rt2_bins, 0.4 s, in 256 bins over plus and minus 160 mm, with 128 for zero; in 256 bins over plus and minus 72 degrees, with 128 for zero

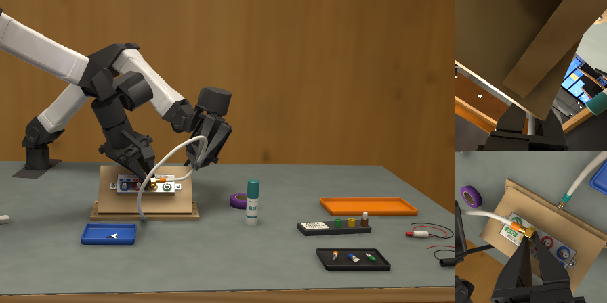R 429 -28 903, 29 37 -88, -65 -60 -47, 12. L 525 -23 939, 1 -100 -6, 90 4 -44, 6. Camera 636 -1194 1255, -4 97 -23, 100 5 5

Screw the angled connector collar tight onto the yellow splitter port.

0 131 130 129 109 166 81 224 128 128 128 128 128 128 238
